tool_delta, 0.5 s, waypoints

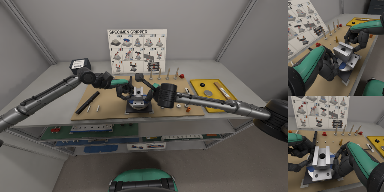R 20 380 333, -42 89 19, 40 -1 92, 0, tips 18 37 107, 19 56 108, 7 44 64, -10 41 57, -21 41 52. L -70 380 330, 39 89 -23, -52 1 -85, 0, tips 17 -37 107, 19 -55 109, 6 -44 65, -9 -41 58, -21 -40 52. Base. Head -3 40. Camera 456, 0 74 67, 100 -1 0

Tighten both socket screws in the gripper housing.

R500498502506500489505t500495500i500505500m500500501r500499500l500500501 L499503502505500489505t500505500i500495500m500500501r500500500l500501501
